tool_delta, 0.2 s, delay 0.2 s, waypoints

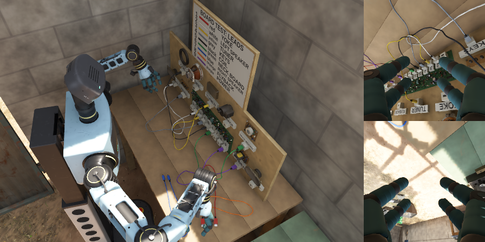R 54 1106 441, -11 90 -42, 97 0 -25, 44, tips 19 -30 131, 19 30 131, -19 30 131, -19 -30 131. L -143 1064 1189, 45 88 -14, 30 0 96, 40, tips 18 28 131, 19 -28 131, -19 -28 131, -19 28 131. Base. Camera 1318, 0 75 66, 100 0 0

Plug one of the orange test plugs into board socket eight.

R504489497517503539501t500500500i500500500m500500499r500500499 L499500500499499499501i500500500m500500500r500500500 B500500500
